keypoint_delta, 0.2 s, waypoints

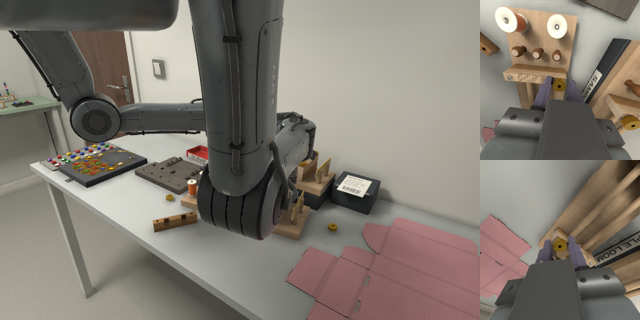R 100 410 624, 0 100 0, -42 0 91, 33. L -30 410 791, 0 100 1, 49 0 87, 33. Base. Camera 503, 0 42 91, 100 -1 0

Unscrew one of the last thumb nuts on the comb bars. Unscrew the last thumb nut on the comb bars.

R500500500476500495524500505 L499500501520500481484500515 B500500500
